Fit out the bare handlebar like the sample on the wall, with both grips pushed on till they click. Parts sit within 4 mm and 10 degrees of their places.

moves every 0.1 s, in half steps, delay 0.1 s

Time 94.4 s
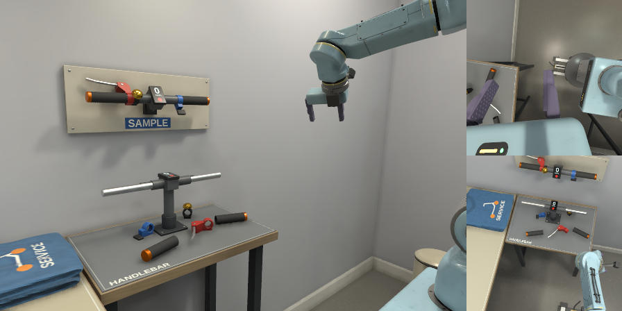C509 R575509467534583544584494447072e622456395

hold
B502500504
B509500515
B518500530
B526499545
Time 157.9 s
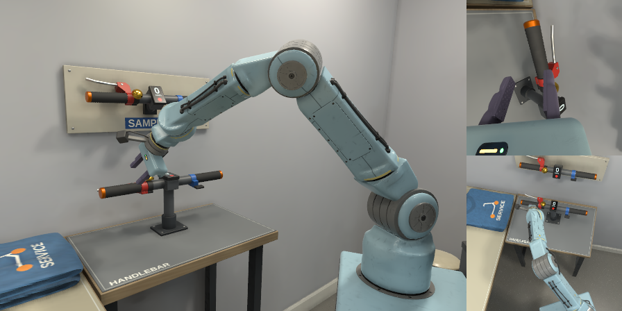C509 R429546463433567532456429555045e529482408

hold
hold
hold
hold
hold
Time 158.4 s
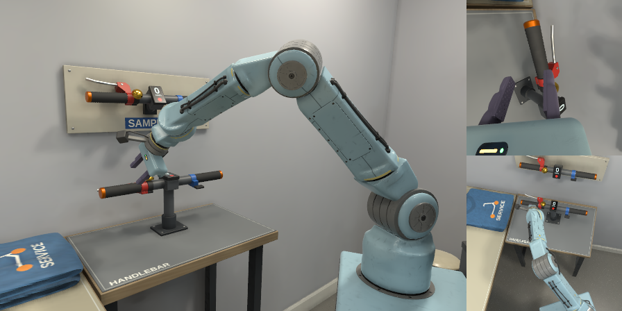C509 R429546463433567532456429555045e529482408

done
